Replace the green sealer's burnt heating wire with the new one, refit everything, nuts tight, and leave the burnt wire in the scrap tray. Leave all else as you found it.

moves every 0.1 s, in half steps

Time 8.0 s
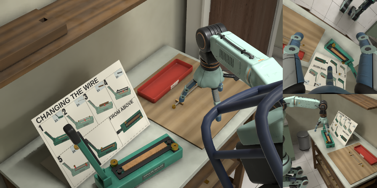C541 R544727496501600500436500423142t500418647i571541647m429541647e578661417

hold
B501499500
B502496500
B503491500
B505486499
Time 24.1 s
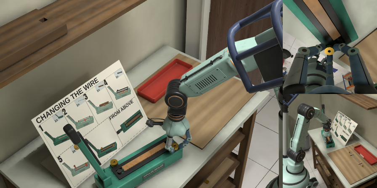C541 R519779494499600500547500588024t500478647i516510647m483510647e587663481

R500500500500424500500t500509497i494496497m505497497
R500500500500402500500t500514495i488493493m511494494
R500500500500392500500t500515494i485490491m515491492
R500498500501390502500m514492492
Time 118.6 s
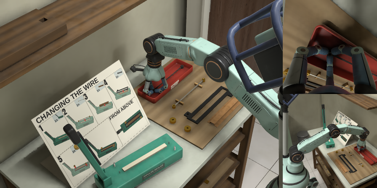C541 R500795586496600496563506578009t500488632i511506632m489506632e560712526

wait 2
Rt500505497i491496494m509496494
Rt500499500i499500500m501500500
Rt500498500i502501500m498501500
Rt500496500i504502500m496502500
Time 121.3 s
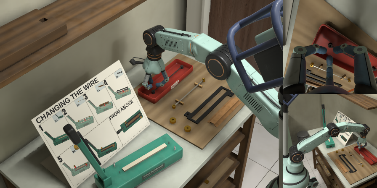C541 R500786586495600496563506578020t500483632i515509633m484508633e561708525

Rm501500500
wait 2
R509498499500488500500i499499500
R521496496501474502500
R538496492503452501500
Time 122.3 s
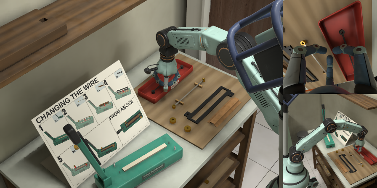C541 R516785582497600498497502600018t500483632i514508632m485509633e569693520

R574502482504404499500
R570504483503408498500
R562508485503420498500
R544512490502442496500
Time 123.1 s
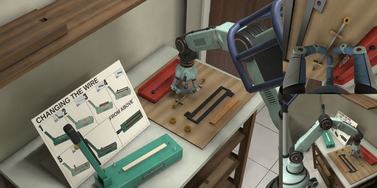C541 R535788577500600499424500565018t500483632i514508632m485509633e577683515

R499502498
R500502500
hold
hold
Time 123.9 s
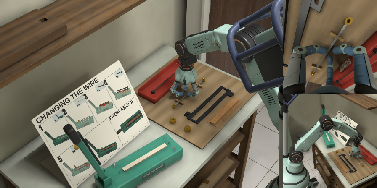C541 R534793577500600499424500565018t500483632i514508632m485509633e576685517

R500520500
R500512500
hold
R500502500
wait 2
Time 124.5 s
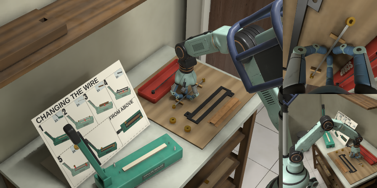C541 R534795577500600499424500565018t500483632i514508632m485509633e576686518

Rt500504500i496498500m504498500
hold
Rt500504500i496498500m505498500
Rt500504500i496497500m505497500
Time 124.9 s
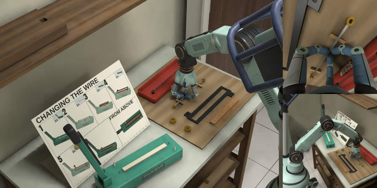C541 R534795577500600499424500565009t500487632i511506633m489507633e576686518

Rt500504500i496497500m504497500
Rt500499500i496497500m505497500
Ri495497500m505497500
Rt500501500i499499499m501499499
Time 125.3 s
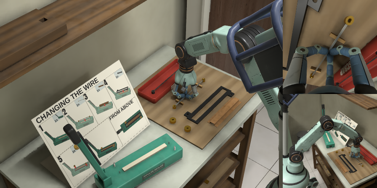C541 R534795577500600499424500565004t500487633i507504633m493504634e576686517

Rt500504499i498499497m502498497
Ri498499497
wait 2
R498498501
R498494501
R500486500
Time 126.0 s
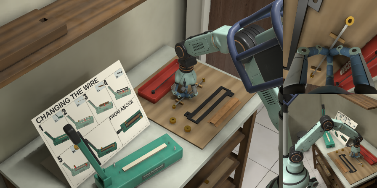C541 R534795577500600499424500565002t500490632i507504632m493504632e576686517

R500478500
R500476500
R500478500
R500486500
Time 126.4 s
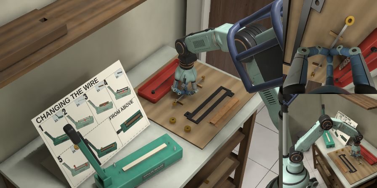C541 R534791577500600499424500565001t500490632i507504632m493504632e577684516

R500494500
hold
hold
R500486500
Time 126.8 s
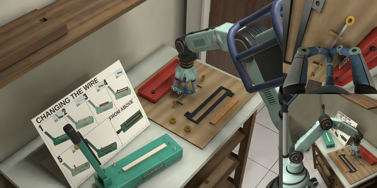C541 R534789577500600499424500565001t500490632i507504632m493504632e577684516

R498472494
R489452476500502500500
R478442455500504500500
R465450432499506498500
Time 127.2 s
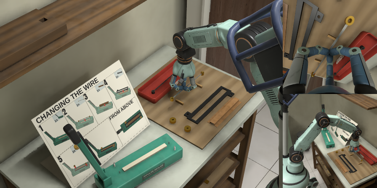C541 R532780572500600500425500566001t500490632i507504632m493504632e579679510

R456468412499506498500
R451484403501508497500
R449494400501508497500
R450498401499508498500
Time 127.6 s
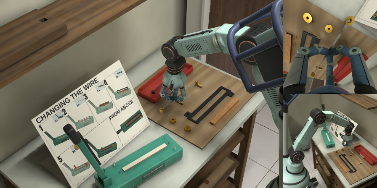C541 R520775550502600500429501571001t500490632i507504632m493504632e578674500

R451500403498508501500
R451500400500506500500
R450500399499506498500
R450500401499508498500
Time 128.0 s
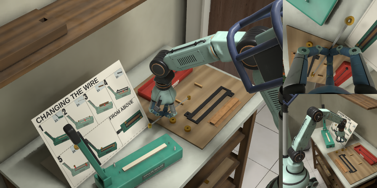C541 R509775528503600501433501575001t500490632i507504632m493504632e576672493

R450500401498508501500
R452500402498508501500
R451500400499508498500
R450500401499508498500
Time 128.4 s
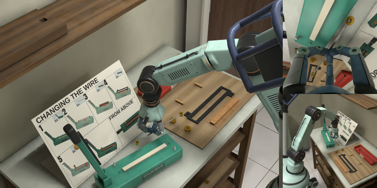C541 R498775507503600501438501579001t500490632i507504632m493504632e571672486

R450502401499508498500
R451502403500506500500
R456506407500506500500
R466510429498506501500
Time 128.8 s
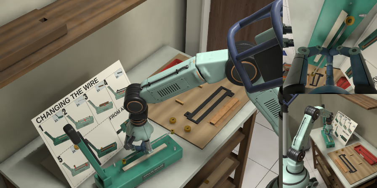C541 R489776488504600502442501581001t500490632i507504632m493504632e564675480

R475514452498504501500
R489512476
R496508493
R500504500
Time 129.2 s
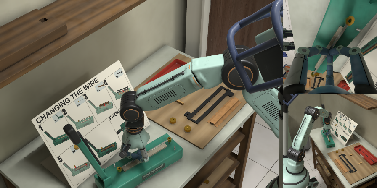C541 R485779482504600501443501582001t500490632i507504632m493504632e561677478

hold
hold
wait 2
R499508503497500499500
R498514504
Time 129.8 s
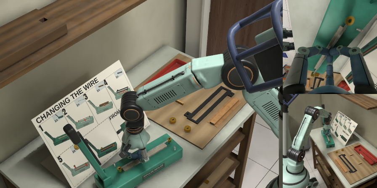C541 R486779482504600500443502582001t500490632i507504632m493504632e560678478

R498514504497500499500
R500512500
R500510500
R500510500
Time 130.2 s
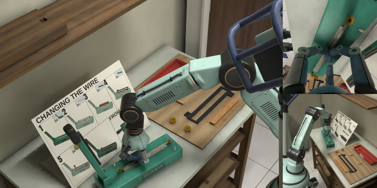C541 R485782482504600499443503582001t500490632i507504632m493504632e559679479

R500506500
hold
hold
Rm502499499
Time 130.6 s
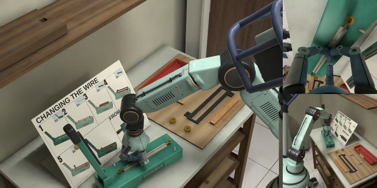C541 R485783482504600499443503582001t500490632i507504632m493504632e559679479

Rt500498500i502502500m498501500
Rt500494500i506504500m494504500
Rt500493501i507505501m492505501
hold
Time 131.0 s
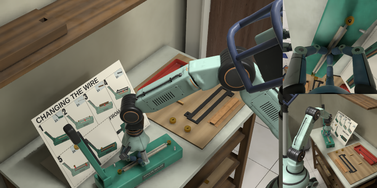C541 R485783482504600499443503582012t500485632i512507632m488507632e559679479

Rt500498500m497502500
Ri502501500
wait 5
R500494500
R500486500
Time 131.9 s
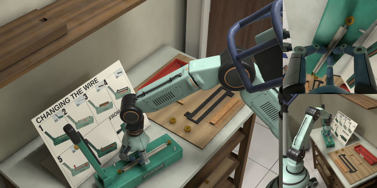C541 R485783482504600499443503582018t500483632i515509632m485509632e559679479

R500474500
R500466500
R500474500
R500486500
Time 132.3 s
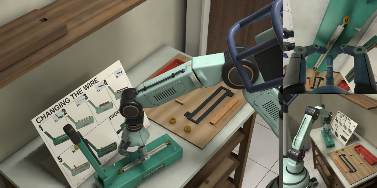C541 R485777482504600499443503582018t500483632i515509632m485509632e561677479

R500492500
hold
R500498500
hold
hold
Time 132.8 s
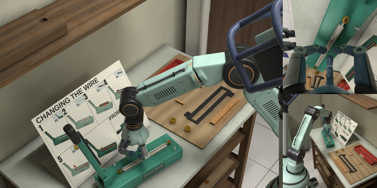C541 R485776482504600499443503582018t500483632i515509632m485509632e562677478

R509498506500498500500t500488501i510506500m489506500
R521498517t500486501i512507500m488507500
R542498535500496500500
R560498551500496500500t500496499
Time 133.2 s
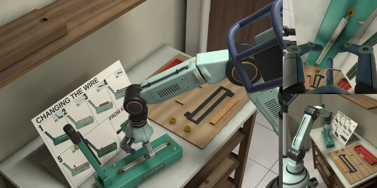C541 R490775486504600499442503581042t500470633i525515632m475515632e565674480

R571498561501494502500
R577498567501494502500
R581500569500494500500
R581500569500494500500
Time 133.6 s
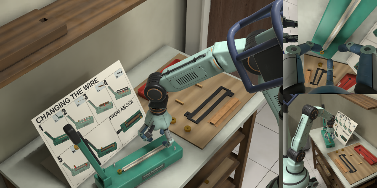C541 R507775500502600499438502579046t500469632i527516632m474516633e578668483

R582500570500492500500
R584500569502492499500
R581500569502494499500
R581498569502494499500
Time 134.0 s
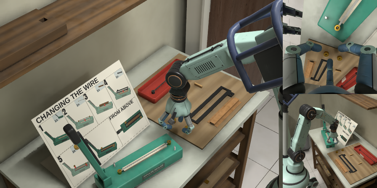C541 R525775515502600499434502575046t500469632i527516632m473516633e588664484

R582500570502494499500
R581500569500494500500
R581500569501494502500
R581500569503494501500
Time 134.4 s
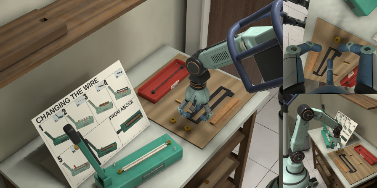C541 R543775530500600498431501572046t500469632i527516632m473516633e596661484

R582500570502492499500
R581502569502492499500
R579510570502494499500
R577522567502494499500
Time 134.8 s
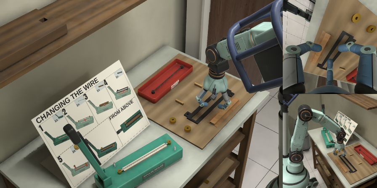C541 R561776544499600499427501568046t500469632i527516632m473516633e598661486

R566542557
R552560547502496499500
R530560528
R512546511
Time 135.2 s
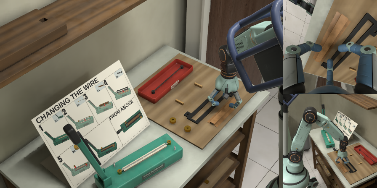C541 R573787554499600499425500566046t500469632i527516632m473516633e596665496

R501526502
R498512501
hold
R500502500
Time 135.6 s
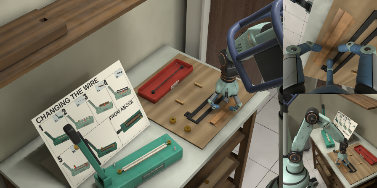C541 R573790554500600499425500566046t500469632i527516632m473516633e595666498

hold
R500502500
hold
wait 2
R500510500
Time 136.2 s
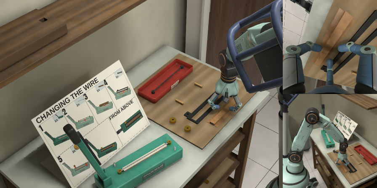C541 R573791554500600499425500566046t500469632i527516632m473516633e595666498

R498520501
R499528503
R500528500
R500522500
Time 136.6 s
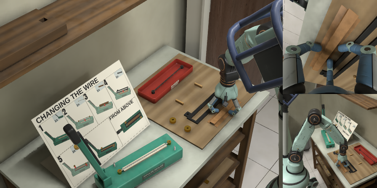C541 R573796554500600499425500566046t500469632i527516632m473516633e593668502

R500512500
hold
hold
Rt500510500i491494500m508495500
Rt500501500i498498499m502499499
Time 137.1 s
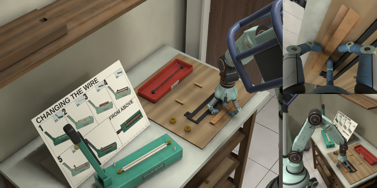C541 R573797555500600499425500566041t500472632i525515632m475515632e593668502

Rt500502499i496497498m504497499
Rt500501500i497498499m504498499
Rt500502500
hold
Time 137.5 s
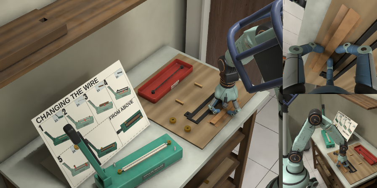C541 R573797554500600499425500566032t500475632i520512631m480512631e593668503

Rt500502500i498499500m502499500
hold
Rt500502500i498499500m501498500
Rt500502499i498498499m502498499
Rt500503499i498498499
Ri498498499
Rt500503500
R500500500
R500496500
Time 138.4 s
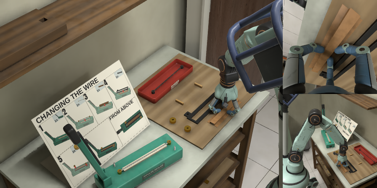C541 R573797554500600499425500566028t500476632i518511631m482511631e593668502

R500490500
R500480500
R500476500
R500478500
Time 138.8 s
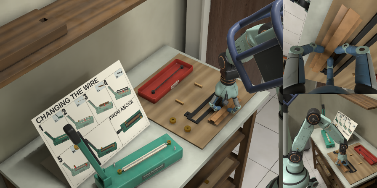C541 R573793554500600499425500566028t500476633i518511631m482511631e594667500

R500484500
R500490500
hold
R500498500
hold
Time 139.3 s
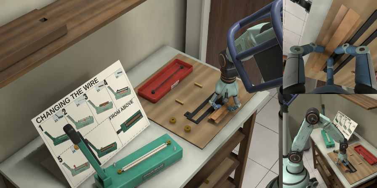C541 R573791554500600499425500566028t500476633i518511631m482511631e595666499

hold
hold
R500488500
R495472496
R481450486
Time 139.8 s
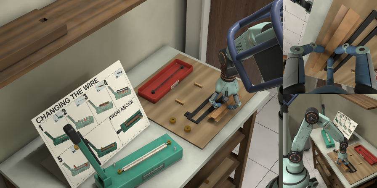C541 R573789554500600499425500566028t500476633i518511631m482511631e595665497

R464436471500502500500
R444446451499506498500
R428464437497506499500
R416480431498506501500t500504498i500497500m501497500
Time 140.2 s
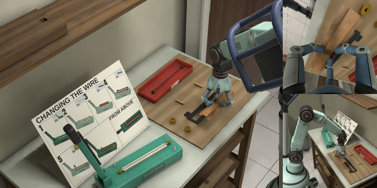C541 R564778546500600499427501568028t500476633i518511631m482511631e597662487

R413492430498506501500
R414500427498508501500
R415502429498508501500
R414500427498506501500
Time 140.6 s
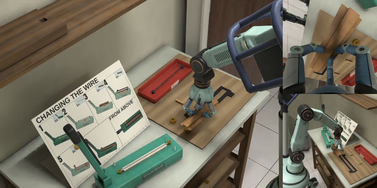C541 R545776532501600500430501572028t500476632i519511632m483511632e595662485

R411500427497506502500
R412502428497508502500
R415502429497508499500
R417502428497506499500
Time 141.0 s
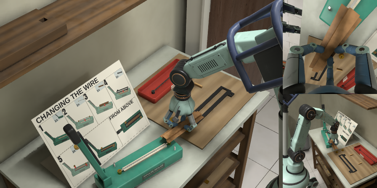C541 R524776514501600499435501576028t500476632i519511632m483511632e588664485

R414502427498506501500
R415502429497506502500
R414502427497506502500
R416504431498506501500
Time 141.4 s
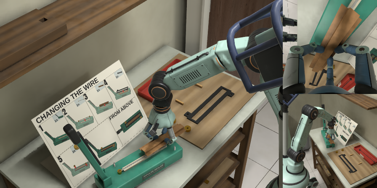C541 R508776501501600498438502578028t500476632i519511632m483511632e577668483

R421508435498506501500
R437512448498506501500
R458516465
R478512481
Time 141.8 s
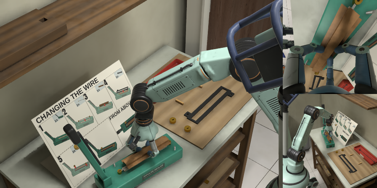C541 R492778489501600498441502581028t500476632i519511632m483511632e566674481

R494506494
R500504500
hold
hold
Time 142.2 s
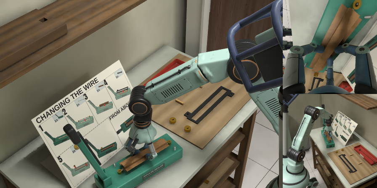C541 R491780487501600498441502581028t500476632i519511632m483511632e565675481

hold
hold
R501510502501502502500
R503518501502504503500
R502518499
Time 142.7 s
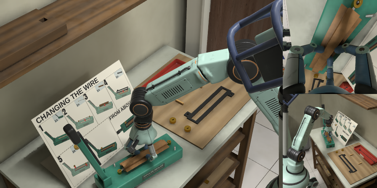C541 R491782487500600498442501582028t500476632i519511632m483511632e565675481

R500514500
R500514500
R500512500
R500506500
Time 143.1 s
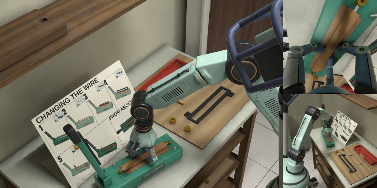C541 R491785487499600499443501582028t500476632i519511632m483511632e564675481

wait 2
Rt500501499i499499499m500498499
Rt500501500i499500500m501500500
Rt500498500i502501500m498501500
Rt500496500i504502500m496502500
Rt500492500i509504500m491504500
Rt500491501m490505501
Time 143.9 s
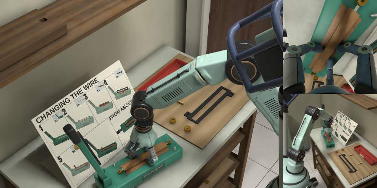C541 R491785487499600499443501582039t500471632i524513632m477514631e564676481

Rt500493501i506503501m490504501
Ri503502501m493503502
Rt500499501i500501500m496501501
Rt500503501i497499499m503498500
Rt500504500i495498498m505498499
